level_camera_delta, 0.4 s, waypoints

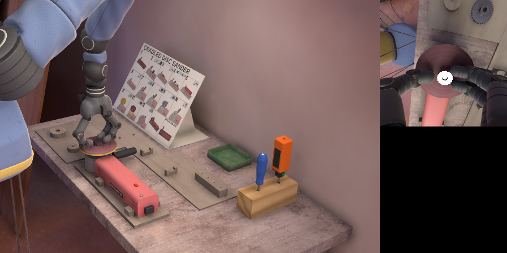R -265 924 1695, 0 100 0, 73 0 69, 30, tips 0 -29 158, 15 21 157, -15 25 159. Base. Camera 1026, 2 45 89, 100 -5 0

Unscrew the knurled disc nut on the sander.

R499501501500570499501t500501501i500504502m500500501 B500500500
